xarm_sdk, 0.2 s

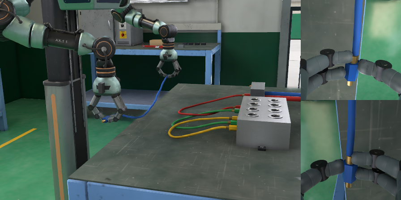R 261 -377 911, 0 0 -100, 100 0 0, 8, tips 0 -16 130, 12 7 129, -12 11 130. L 260 384 913, 0 0 -100, -100 0 0, 9, tips 0 17 130, 12 -5 132, -12 -14 131. Base. Camera 730 -1384 1256, -30 92 -24, 95 30 -2
right.set_servo_cartesian([261.3, -376.8, 911.0, 179.9, 0.1, 90.1])
right.set_gripper_position(53)
right.move_thumb(0.0, -15.6, 129.7)
right.move_index(11.5, 7.4, 128.7)
right.move_middle(-11.5, 11.5, 130.2)
left.set_servo_cartesian([259.9, 384.4, 912.8, -179.8, 0.1, -90.0])
left.set_gripper_position(60)
left.move_thumb(0.0, 16.5, 130.0)
left.move_index(11.5, -5.3, 132.0)
left.move_middle(-11.5, -13.6, 130.7)
base.move(0.0, 0.0, 0.0)

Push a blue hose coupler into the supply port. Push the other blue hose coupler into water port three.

right.set_servo_cartesian([259.5, -377.3, 911.3, 179.9, 0.1, 90.1])
right.set_gripper_position(0)
right.move_thumb(0.0, -2.8, 121.4)
right.move_index(11.5, -0.1, 124.4)
right.move_middle(-11.5, -0.2, 125.0)
left.set_servo_cartesian([258.1, 383.9, 913.5, -179.8, 0.1, -90.0])
left.set_gripper_position(0)
left.move_thumb(0.0, 11.7, 127.4)
left.move_index(11.5, 0.4, 128.7)
left.move_middle(-11.5, -10.5, 129.5)
base.move(6.0, 2.2, 0.0)
